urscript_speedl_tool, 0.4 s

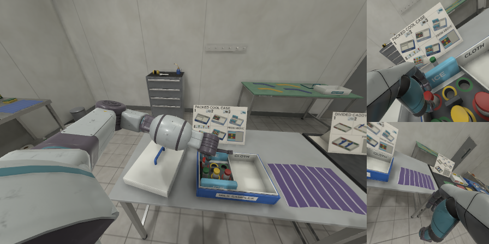R 568 466 -60, 0 100 1, 63 -1 78, 60, tips 22 18 153, 30 98 155, 6 98 155. L 137 593 490, -1 100 -1, -10 -1 -99, 27, tips 22 -30 153, 31 -77 154, 6 -78 155. Base. Head 39 34. Camera 698, 0 56 83, 100 0 0

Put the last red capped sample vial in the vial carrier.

speedl(in_tool([0.000, 0.000, 0.000, 0.00, 0.00, 0.00]), a=5) # right
rq_move(127) # right
set_thumb([0.000, 0.000, 0.000]) # right
set_index([0.000, 0.000, 0.000]) # right
set_middle([0.000, 0.000, 0.000]) # right
speedl(in_tool([0.000, 0.000, 0.000, 0.00, 0.00, 0.00]), a=5) # left
rq_move(178) # left
set_thumb([0.000, 0.014, -0.001]) # left
set_index([0.001, -0.013, 0.003]) # left
set_middle([0.000, -0.014, 0.000]) # left
set_base([0.000, 0.000, 0.000])
set_head([0.00, 0.00])
